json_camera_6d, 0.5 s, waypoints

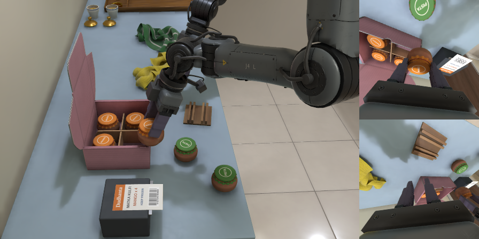R 7 -156 1164, -33 90 27, 49 41 -77, 30. L -69 13 926, -39 77 50, 25 61 -75, 55. Base. Camera 754, 1 -77 -63
{"right": {"position": [0.007, -0.156, 1.164], "rotation": [0.805, 0.126, 0.580, 0.491, 0.408, -0.770], "gripper": 0.030}, "left": {"position": [-0.069, 0.013, 0.926], "rotation": [0.889, 0.167, 0.425, 0.245, 0.611, -0.753], "gripper": 0.055}, "base": [0.000, 0.000, 0.000]}

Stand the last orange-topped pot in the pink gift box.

{"right": {"position": [0.007, -0.156, 1.164], "rotation": [0.805, 0.125, 0.580, 0.491, 0.408, -0.770], "gripper": 0.030}, "left": {"position": [-0.124, -0.021, 0.964], "rotation": [0.914, 0.341, 0.220, -0.051, 0.633, -0.772], "gripper": 0.051}, "base": [0.000, 0.000, 0.000]}
